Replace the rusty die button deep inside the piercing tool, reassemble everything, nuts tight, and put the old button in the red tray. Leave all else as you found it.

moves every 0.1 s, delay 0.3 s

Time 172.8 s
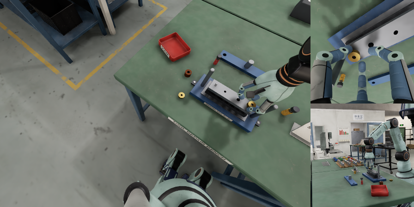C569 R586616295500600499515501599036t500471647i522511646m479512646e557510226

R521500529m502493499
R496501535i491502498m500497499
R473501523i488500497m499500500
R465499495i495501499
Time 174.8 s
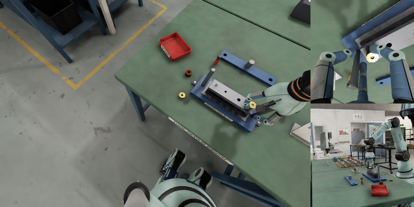C569 R593616288499600499515501599038t500476646i531508647m479515646e557509224

R476501475t500512497i498502500
R506501469t500505499
R529501476t500501500m504493499
R532500502i501500500m504484498
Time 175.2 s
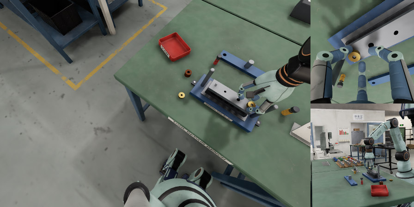C569 R585616293500600499515501599036t500473647i521512646m477515647e556508223

R522499527m503494499
R502501522i492502499m501498500
R485501503i486502498
R483499494i494501499
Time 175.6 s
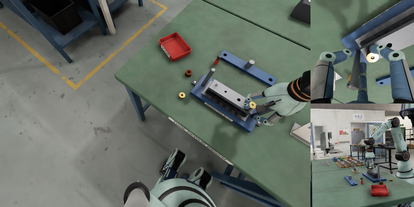C569 R593616288499600499515501599039t500476646i531508647m478514647e557509223

R493499497i498502500
Ri500501500
hold
R502500500
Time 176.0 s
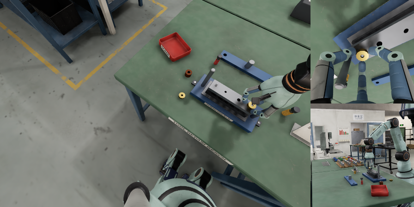C569 R590616292500600499515501599033t500475647i521512646m479512647e557509225

R513500505
R520500511
R500500516
R473500514
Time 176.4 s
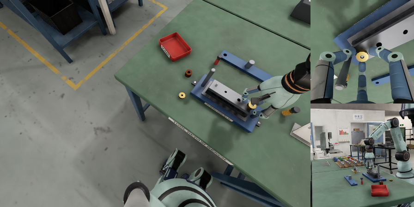C569 R591616292500600499515501599033t500475647i522512646m479512647e558510226

R464500494t500503499
R475501475t500512497
R505501468t500506498
R530501476t500501499m503494498
